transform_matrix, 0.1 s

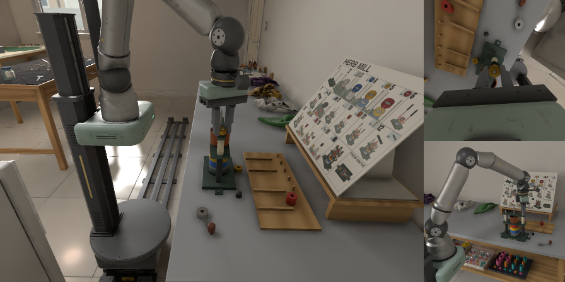R 436 -342 984, 0 0 -100, -89 -45 0, 25. Base. Camera 398 -891 1240, 2 88 -47, 100 -1 3
matrix: 0.453 -0.891 0.000 0.436 -0.891 -0.453 -0.002 -0.342 0.002 0.001 -1.000 0.984; gripper: 0.025
base: 0.000 0.000 0.000

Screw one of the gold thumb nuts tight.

matrix: -0.001 -1.000 -0.001 0.436 -1.000 0.001 -0.001 -0.342 0.002 0.001 -1.000 0.983; gripper: 0.017
